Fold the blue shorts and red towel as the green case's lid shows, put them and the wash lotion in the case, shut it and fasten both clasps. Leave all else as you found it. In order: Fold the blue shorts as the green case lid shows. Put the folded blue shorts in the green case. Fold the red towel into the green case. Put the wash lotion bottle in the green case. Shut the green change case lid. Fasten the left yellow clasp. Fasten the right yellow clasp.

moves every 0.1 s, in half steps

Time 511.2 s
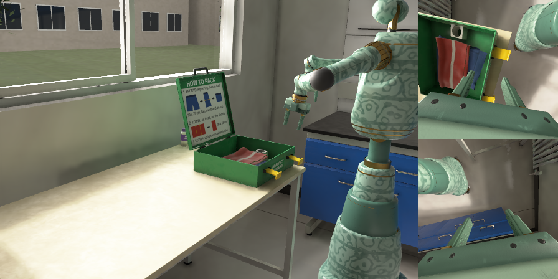C516 R651605845500600500419500559075e722553854 L604618724486598510580518442060e611551644

B501455500
B500459500
B500463499
B500468500
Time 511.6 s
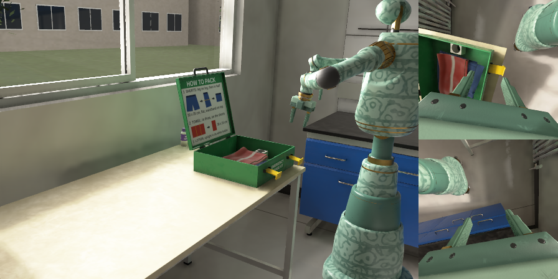C516 R661605859500600500419500559075e732553869 L613618738485598510580518442060e621551659

B500473500
B500478500
B500484500
B500490500
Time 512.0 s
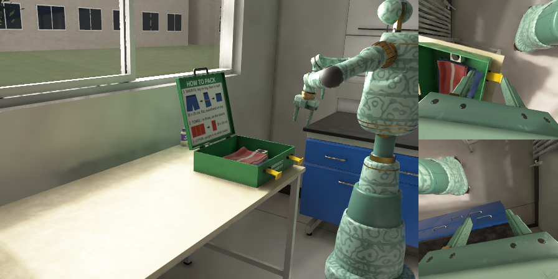C516 R666605866500600500419500559075e738553877 L618618745485598510580518442060e626551667

hold
B501498501
B503498503
B506497506
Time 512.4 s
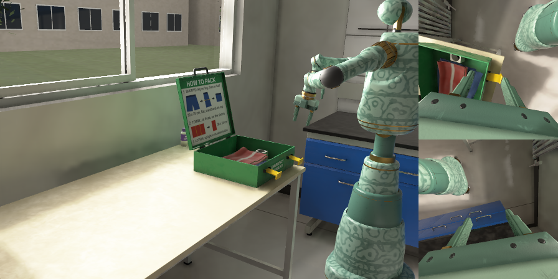C516 R665605866500600500419500559075e738553878 L618618745485598510580518443060e627551668

B508495509
B511494512
B513492515
B515491518
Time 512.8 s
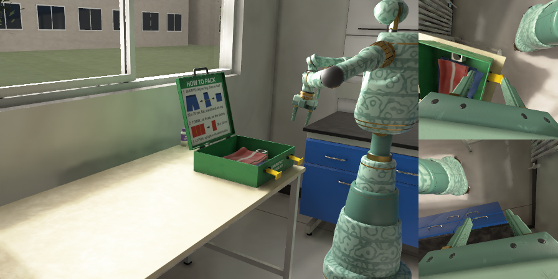C516 R660605869500600500417500556075e731553883 L617618746485598510582518445060e628551669

B518490520
B520488522
B522487525
B524486527
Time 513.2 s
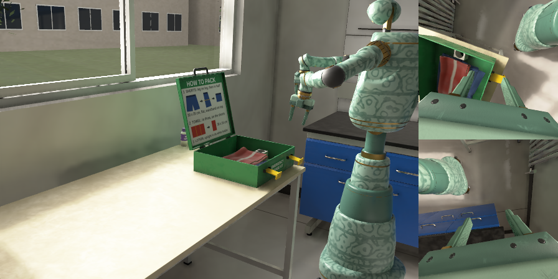C516 R647605873500600500413500549075e719553892 L613618747484598509586518452060e630551672

B525485529
B527484530
B529483531
B529483533
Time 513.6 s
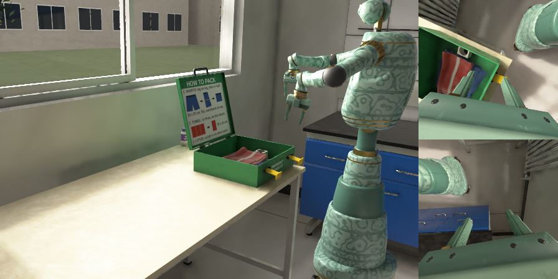C516 R630605877500600500409500541075e701553902 L608618749484598507590518460060e632551675

B530482534
B531482535
B532482536
B532481536
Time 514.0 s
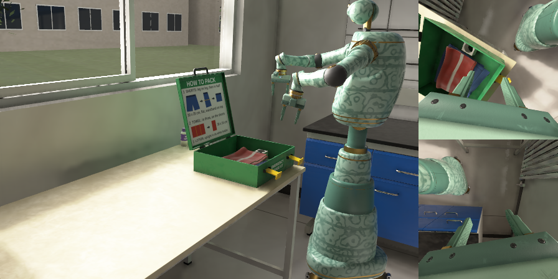C516 R611605880500600500405500531075e679553912 L603618750483598506593518469060e634551679

B532481536
B532481536
B532481536
B532482535
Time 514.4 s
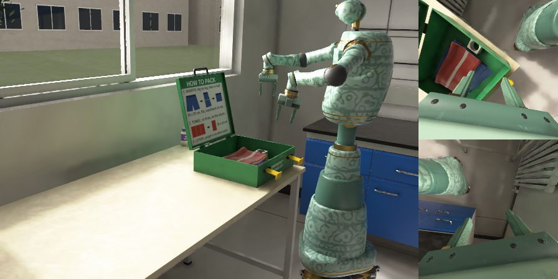C516 R592605881500600500402500521075e656553920 L597618750483598504596518479060e636551683

B531482534
B530483533
B528483532
B527484531
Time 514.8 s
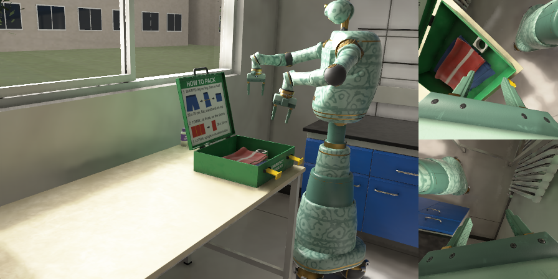C516 R576605880500600500401500513075e633553925 L592618750482598502598518488060e637551687

B526485529
B524486527
B522486525
B521487523
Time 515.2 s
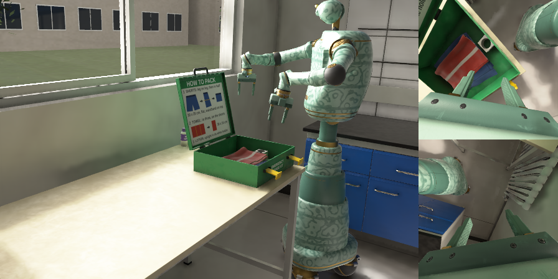C516 R559605877500600500400500504075e614553927 L588618750482598501598518497060e638551691

B519489521
B516491518
B514492515
B511493513
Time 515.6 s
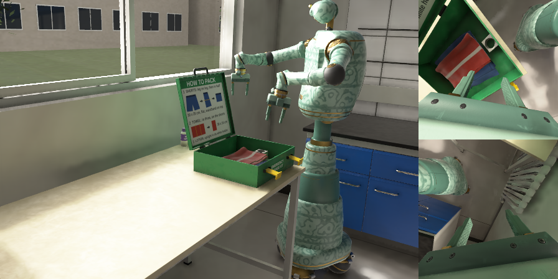C516 R550605875500600500400500498075e602553928 L585618749482598500598518502060e638551693

B509494510
B507496507
B504498505
hold
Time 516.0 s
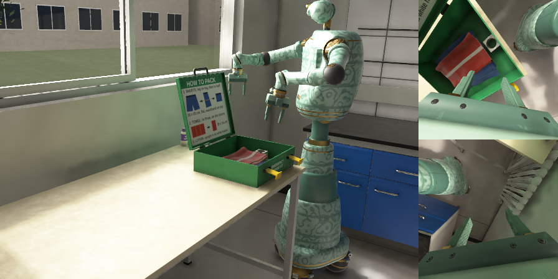C516 R546605874500600500400500496075e596553928 L584618749482598499598518504060e638551694

hold
hold
hold
hold
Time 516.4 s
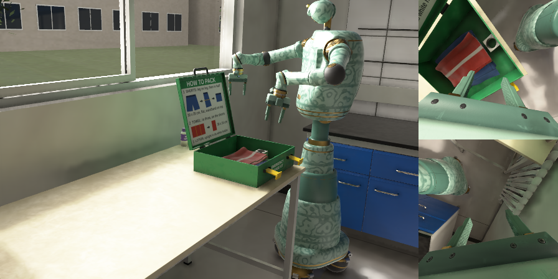C516 R547605874500600500400500496075e596553928 L584618749482598499598518504060e638551694

hold
hold
hold
hold
hold
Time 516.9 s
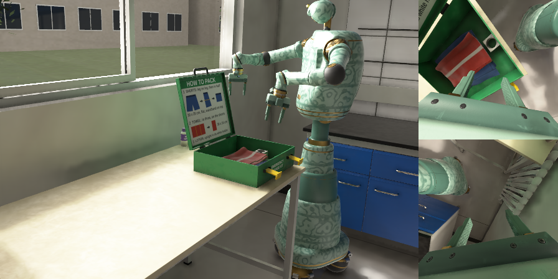C516 R547605874500600500400500496075e596553928 L584618749482598499598518504060e638551694

B501499501
B503498505
B507496510
B511493516
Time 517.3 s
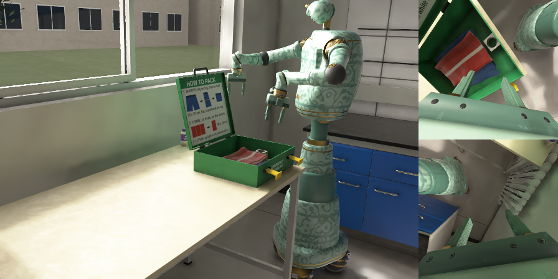C516 R544605873500600500400500494075e593553927 L584618749482598499598518506060e639551695

B514490521
B517488525
B520487529
B522485533
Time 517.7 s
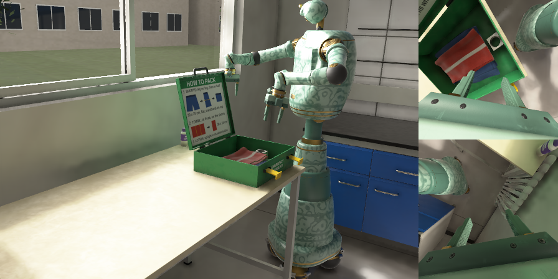C516 R534605869500600500401500488075e578553926 L582618747482598498598518512060e641551697

B525484537
B527483540
B529481542
B530480543
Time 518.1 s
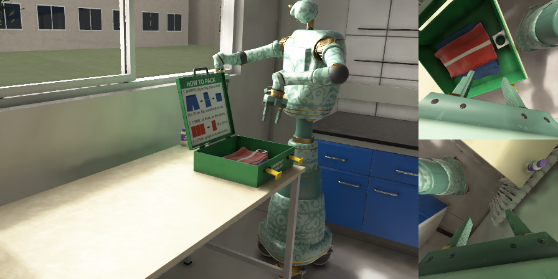C516 R516605858500600500403500475075e556553922 L580618744483598495595518525060e644551702

B531480545
B531480546
B531480546
B531480545
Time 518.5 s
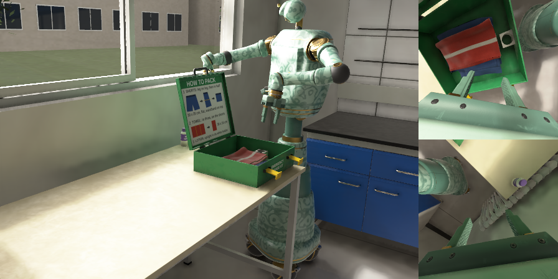C516 R499605845500600500408500462075e530553913 L578618741484598493591518538060e648551707

B530481543
B529482541
B527483539
B525484536
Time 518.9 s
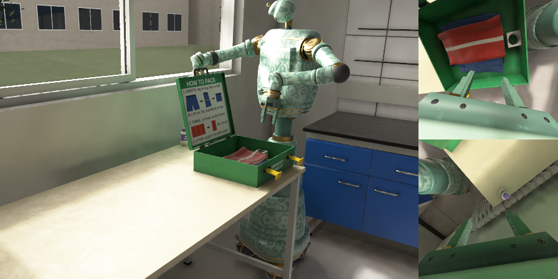C516 R486605831500600500413500451075e507553903 L576618737485598491586518548060e650551713

B522485533
B519487529
B516489524
B513491519
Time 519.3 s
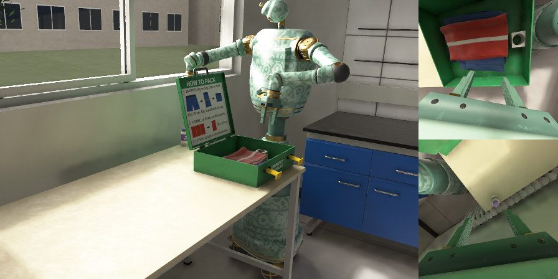C516 R478605821500600500417500444075e493553893 L576618735485598490581518555060e651551717

B510493514
B507496509
hold
hold
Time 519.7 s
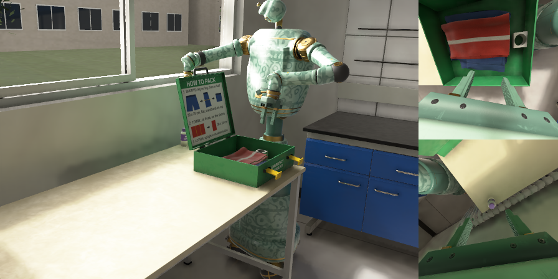C516 R475605818500600500418500442075e488553890 L575618734486598490580518557060e651551718

hold
hold
hold
hold
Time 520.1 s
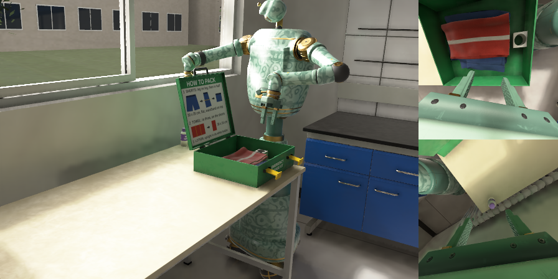C516 R476605818500600500418500442075e488553890 L575618734486598490580518557060e651551718

hold
hold
R498510504
R491526507
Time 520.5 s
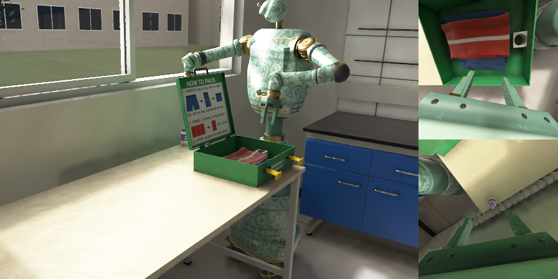C516 R475607819500600500418500442075e488553890 L575618734485598490580518557060e651551718

R486542512
R484550516
R482556518
R482556516
